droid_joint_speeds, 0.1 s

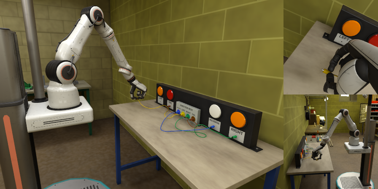R joints -26 30 116 -85 10 114, 609 270 63, -5 21 -98, 99 -10 -8, 0, tips 25 54 155, 29 78 157, 9 64 89, -14 61 79, -31 59 72. Torso joints 526. Base. Camera 23 -972 452, 44 87 -24, 89 -45 1

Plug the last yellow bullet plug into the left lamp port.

[-0.13, 0.11, -0.17, 0.19, 0.57, 0.18, 1.00, 0.000, 0.000, 0.000, 0.000, 0.000, 0.000, 0.000, 0.000, 0.000, 0.000, 0.000, 0.000, 0.000, 0.000, 0.000, 0.000, 0.000, 0.000, 0.00]
